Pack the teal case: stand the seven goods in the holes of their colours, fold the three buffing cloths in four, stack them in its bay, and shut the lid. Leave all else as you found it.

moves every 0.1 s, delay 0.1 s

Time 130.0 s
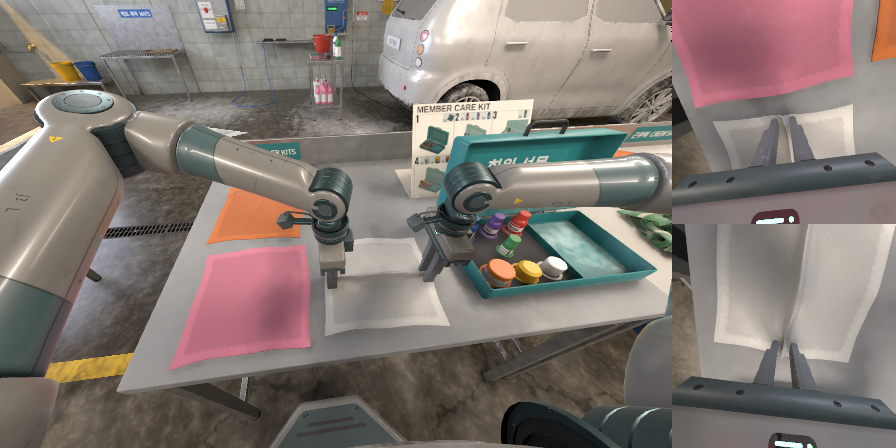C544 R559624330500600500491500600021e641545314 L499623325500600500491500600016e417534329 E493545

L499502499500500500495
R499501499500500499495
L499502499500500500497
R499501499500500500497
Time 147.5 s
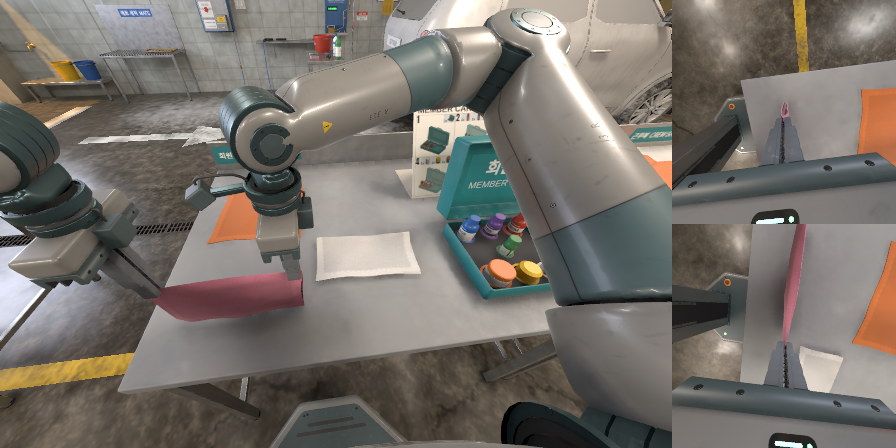C544 R482591309500600500484500599003e560514343 L422591299500600500484500599003e346528263 E493545

hold
hold
hold
hold
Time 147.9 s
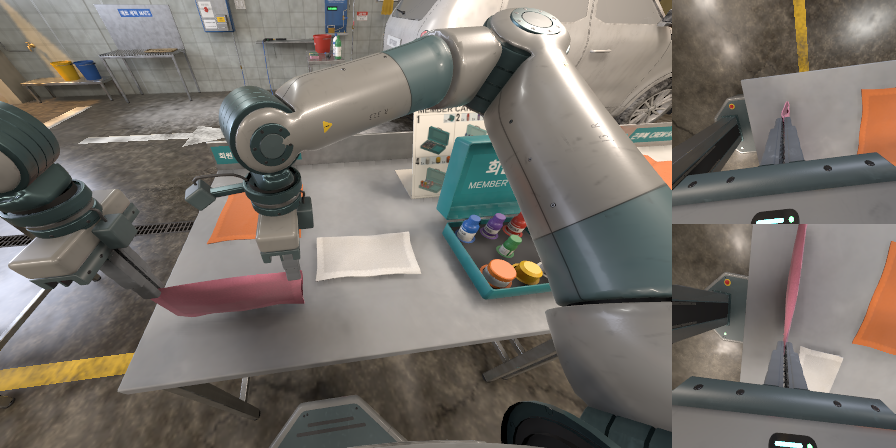C544 R482591309500600500484500599003e560514343 L422591299500600500484500599003e346528263 E493545

hold
R500505504499500500500 L500505504498500500500e502500504
R499511509497500500500 L499510510497500500500
R498516516496500499500 L498516516496500500500
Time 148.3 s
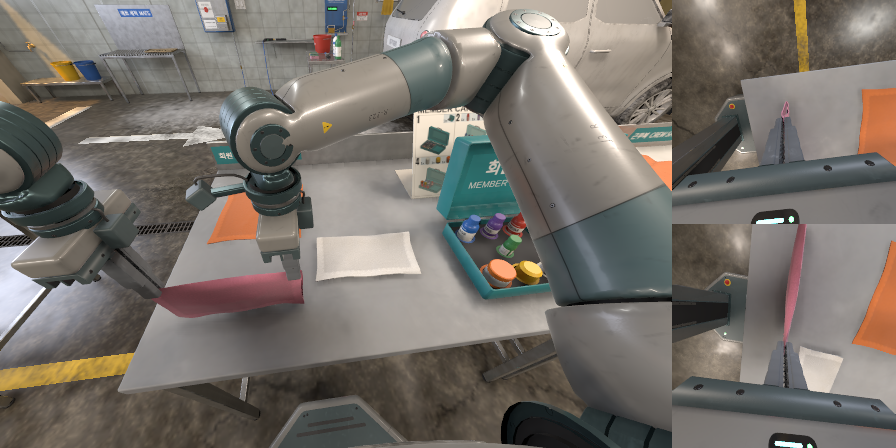C544 R482591309500600499484501599003e560515343 L422591299501600499484501599003e346528263 E493545

R498519520495500499500 L498519520496500500500
R498520522496500499500 L497520522496500500500
R498521522496500500500 L497520522496500500500
R497520523496500500500 L497520523496500499500
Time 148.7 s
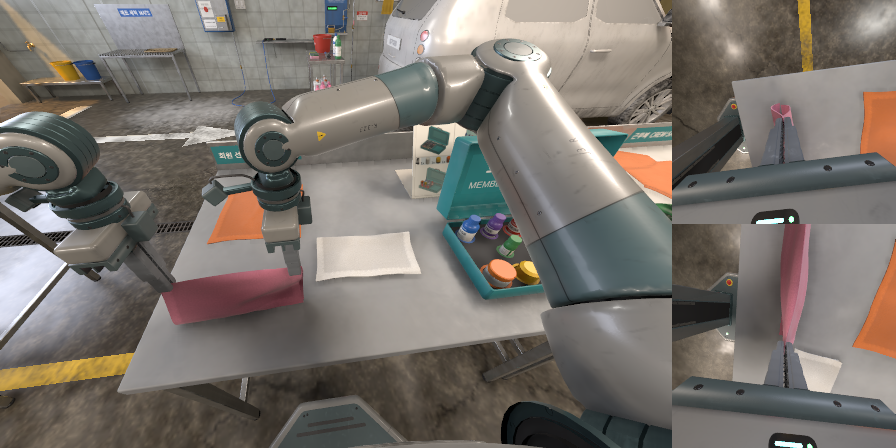C544 R481598316501600494484506598003e561522345 L421598306501600493484507598003e347530267 E493545

R497520524496500500500 L497520523496500499500
R497520524496500499500e501521505 L497520524496500499500
R497520524496500499500e500519504 L497520524496500500500
R498520523495500499500e500520504 L498519524496500500500
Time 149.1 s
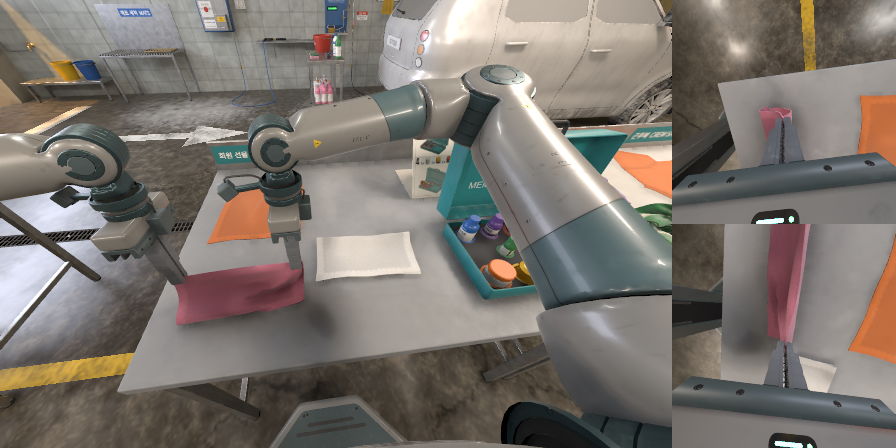C544 R479605324502599489484511598003e562529347 L419605314502599488484512598003e348534272 E493545

R498519523495500500500e500521504 L498519523496500500500
R498518523496500500500e497519503 L498518522496500500500
R498518522496500500500 L497518521496500500500
R497517521497500500500 L497516520497500500500e509506516
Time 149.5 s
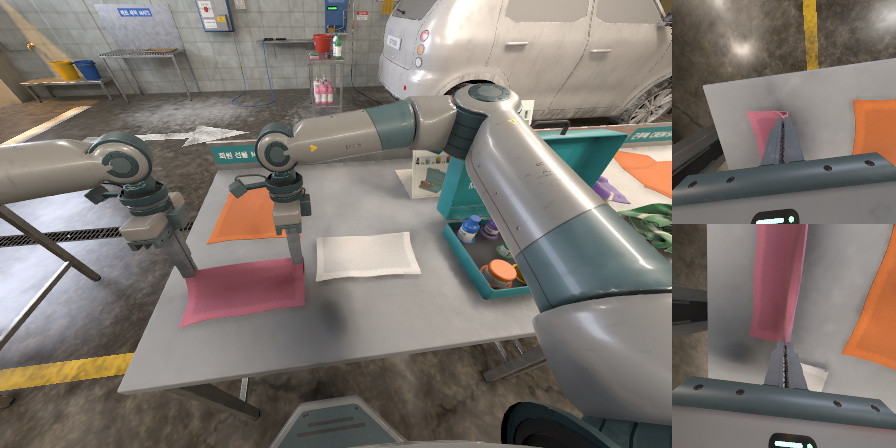C544 R478611332502599483484517597003e561535348 L418611321503598483484517597003e351537278 E493545

R497516520497500500500 L497515520497500499500
R498515519497500499500 L498515520497500499500
R498514518 L498515519
R499513517498500500500 L499513517498500500500
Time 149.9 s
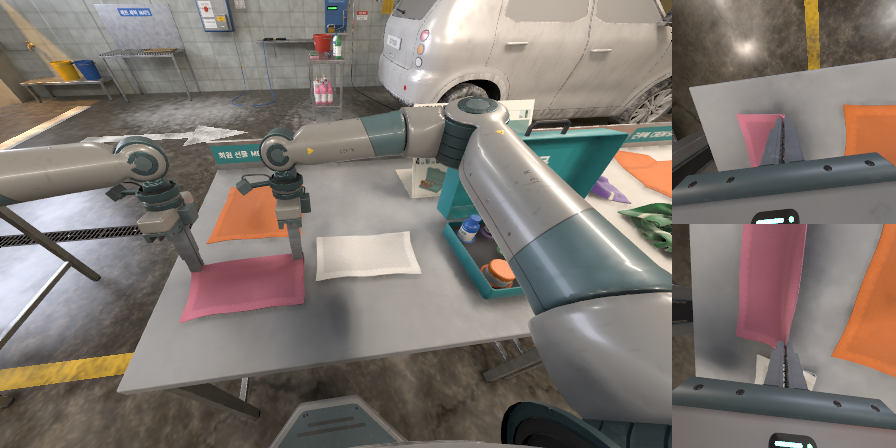C544 R477617339503598479484522596003e559542349 L417617329504598478484522596003e354539284 E493545

R499511514499500500500 L499510514
R500507509 L500506509
hold
hold
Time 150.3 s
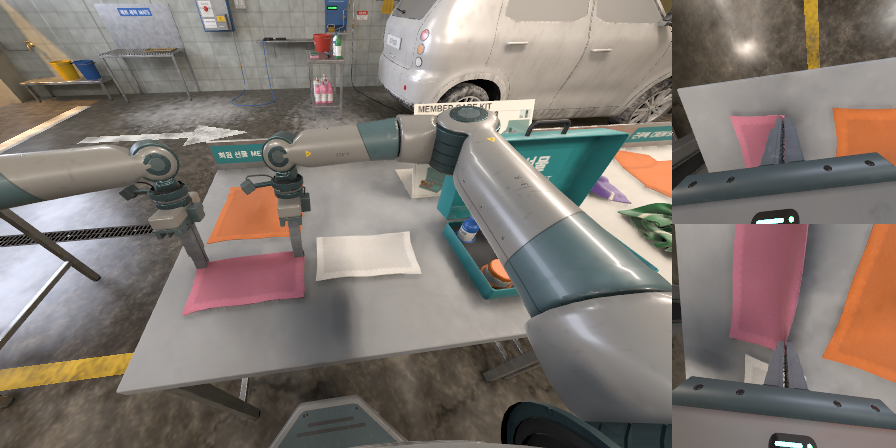C545 R476620343504597477484523596003e558544349 L416620333504597477484523596003e356541287 E493545

hold
R501499499500500500537 L501499499500500500537
hold
hold
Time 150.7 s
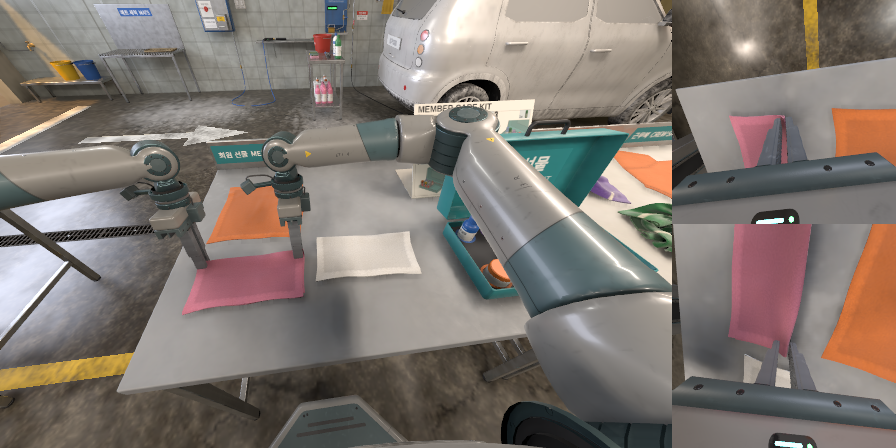C545 R476620343504597478484523596033e558544349 L416620333504597478484523596024e356541287 E493545

hold
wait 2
R501491500501500501500 L501490500501500501500
R501483502502500501500 L501481502502500501500
R500471508503500501500 L500469509503500501500
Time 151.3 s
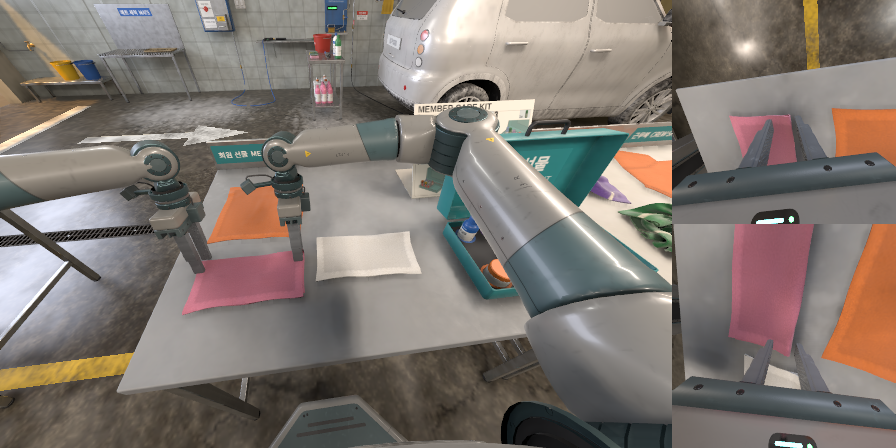C545 R476620343504597478484523596040e558544349 L416620333504597478484523596040e356541287 E493545

R499465515504501501500 L499464518504500500500e505482503
R497470531506501501500 L496471535506501501500
R495480546507501501500 L495482550507501501500
R494492557508502501500 L494493560507502501500
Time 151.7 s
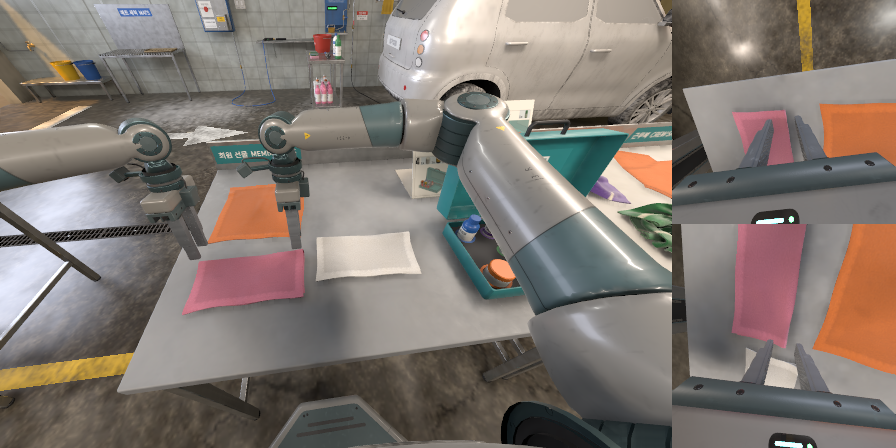C544 R476610348502598482484518597040e558538348 L415610339503598482484518597040e357536288 E493545

R494497563508502501500 L494498565508502501500
R494499563508502501500 L494499566508502501500e526501530
R494499563508502501500 L494499566508502501500e528500530
R494501562508502501500 L493500565508502502500
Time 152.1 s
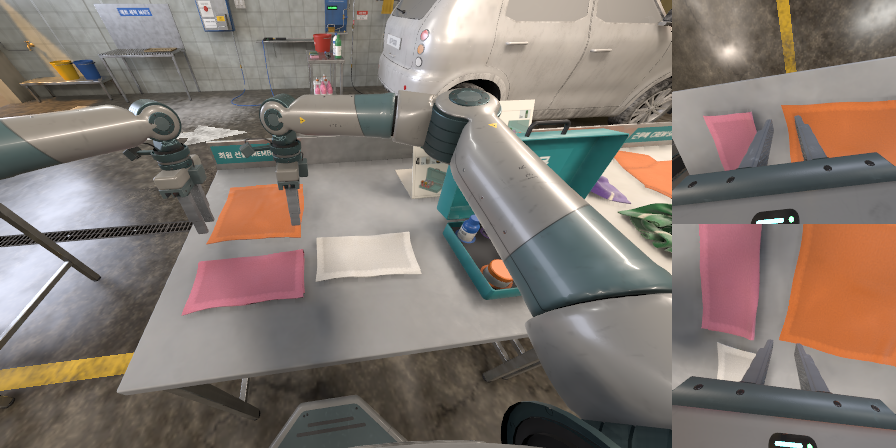C545 R473609367501599490486510599040e554537348 L413609359502599489486511598040e364536296 E493545

R494504561508502501500 L493503563508502502500
R495515551507501500500 L494514554507501501500
R496524538505501500500 L496524542505501501500
R498527523 L498528526
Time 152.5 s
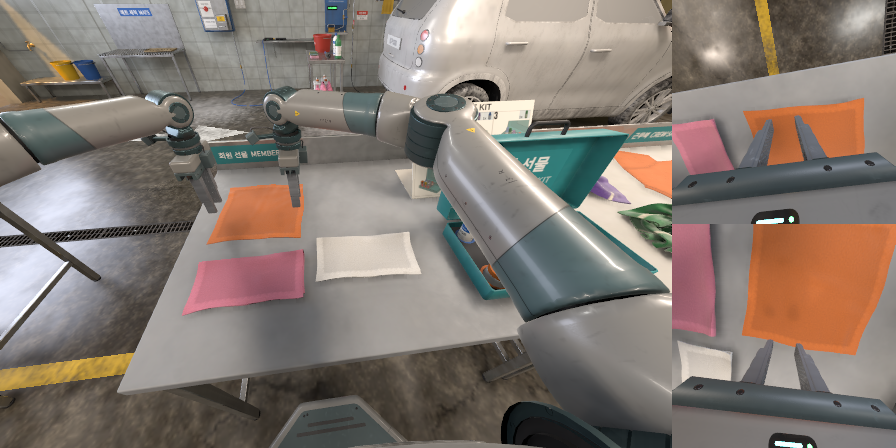C545 R471610388500600497488503599040e545539347 L410610380501600497488503599040e373537305 E493545

R499522513 L499523515
R501513506 L500514506
R501506501
L501501500
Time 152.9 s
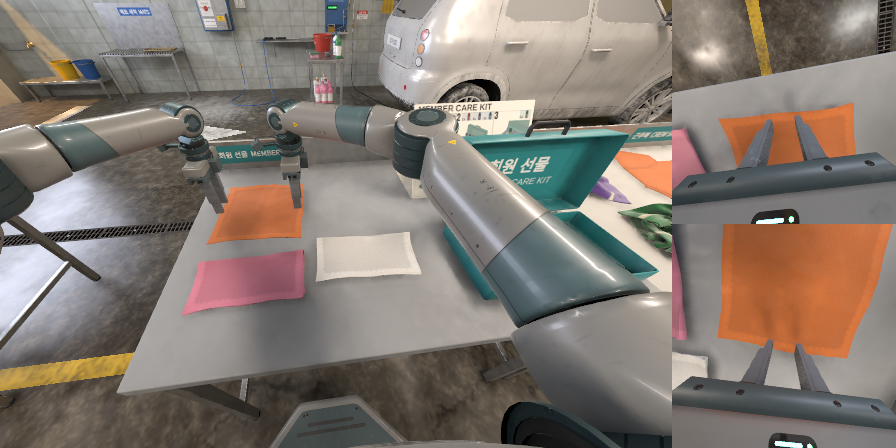C545 R470618394500600499489501599040e541545346 L409618387500600499489501599040e377542309 E493545

hold
hold
R501502499 L501502499501500500500
R502506498 L502506499e503503503
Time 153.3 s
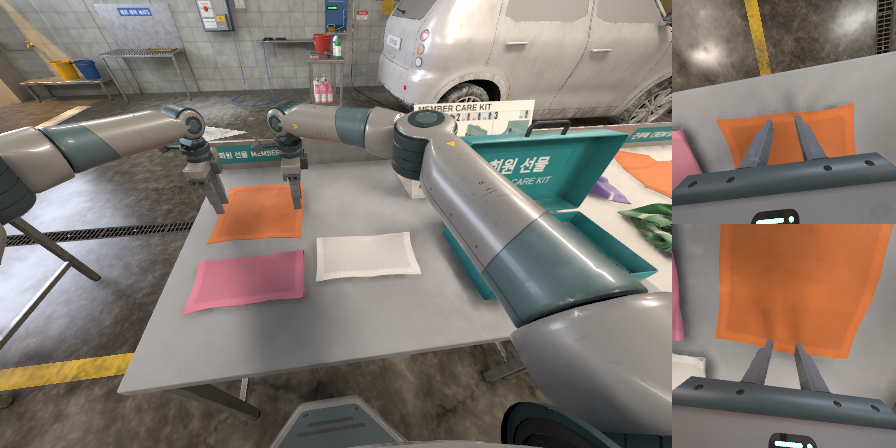C545 R470619394500600500489500599040e541545346 L409619387500600499489501599040e377543309 E493545

R502509498501500500500 L502508499e504503504
R503510498 L502509499
R503510499 L502509499
R503509498 L502509499501500501500
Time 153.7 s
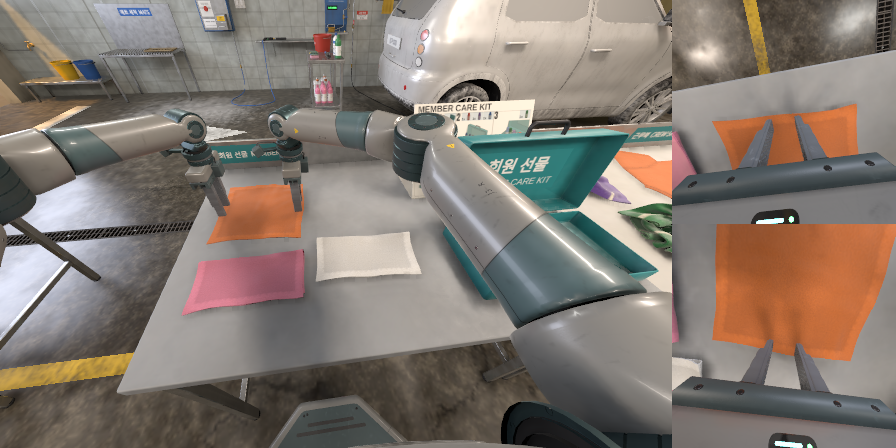C545 R470622394500600500489500599040e541546347 L410622387500600500489500599040e377543309 E493545

R502506499
hold
hold
R501501499500501500495 L501501499500500500495
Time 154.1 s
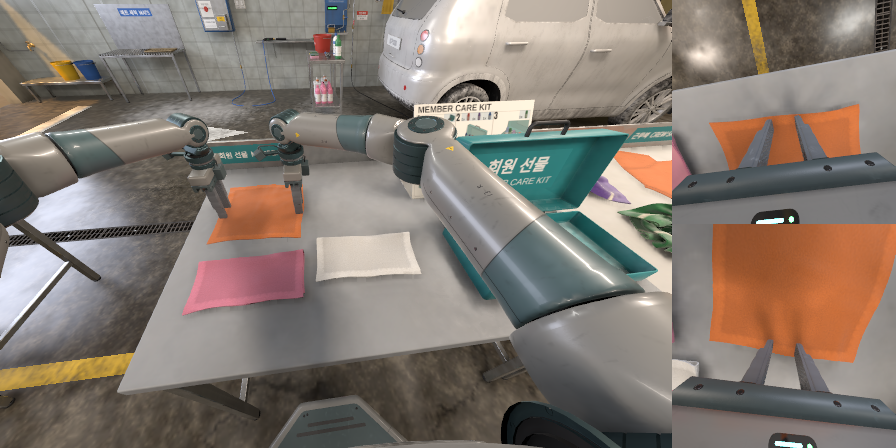C545 R470624394500600500489500599040e542548347 L410623388499600501489499599040e377544309 E493545

hold
R501501499500500500495
L501501499500500500495
R501501499500500500495
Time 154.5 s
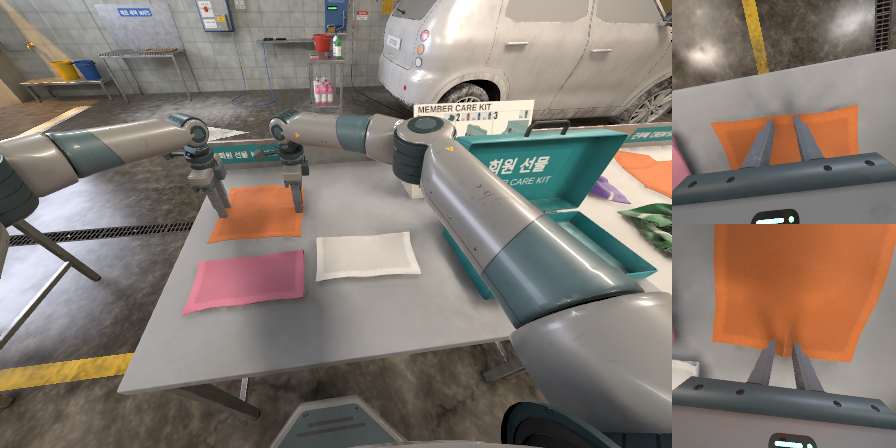C544 R470624394500600500489500599031e541548347 L410623388499600501489499599031e377544309 E493545

L501501499500500500495
R502501499500500500495
L501501499500500500495
R502501499500500500495
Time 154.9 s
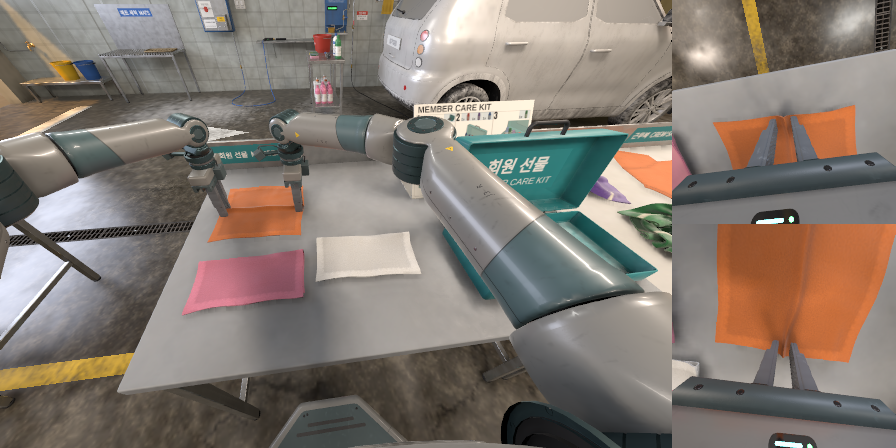C544 R470624394500600500489500599021e541548347 L410623388499600501489499599021e377544309 E493545

L501501499500500500495
R501501499500500500495
L501501499500500500495
R501501499500500500497
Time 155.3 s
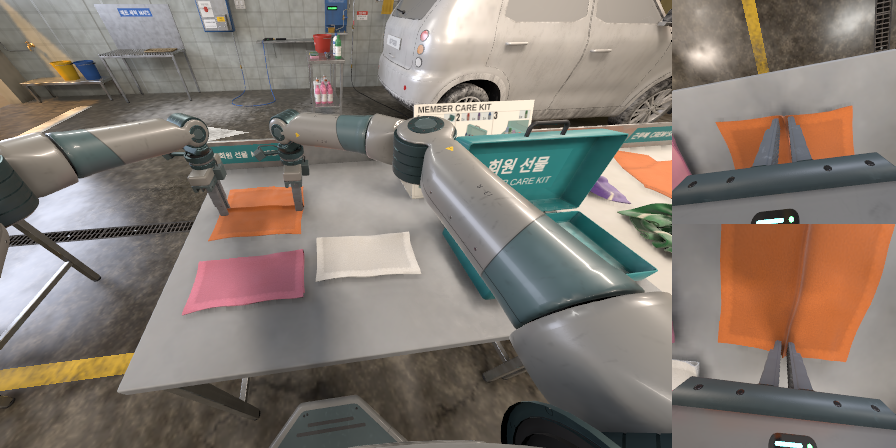C544 R470624394500600500489500599011e541548347 L410623388500600501489499599011e377544309 E493545

L501501499500500500497
R501501499500500500497
L501501499500500500497
hold
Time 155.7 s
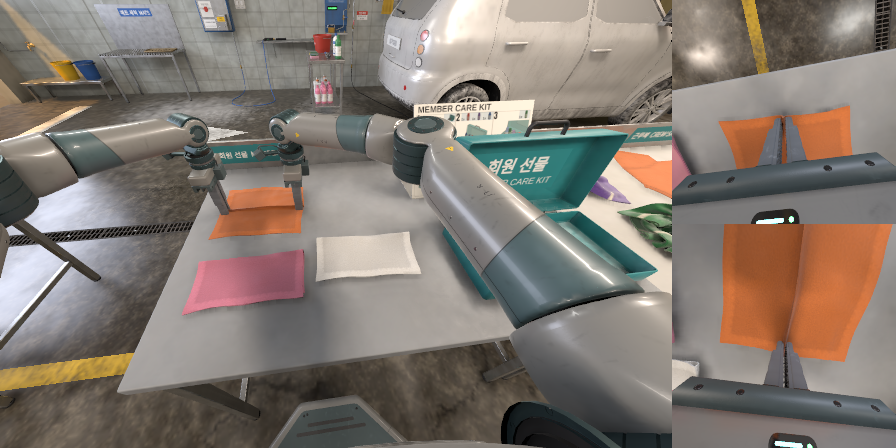C545 R470624394500600500489500599003e541548347 L410623388500600501489499599004e377544309 E493545

hold
hold
L501501499500500500497
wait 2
R501493499 L501494499500500500504
R501486499 L501486499
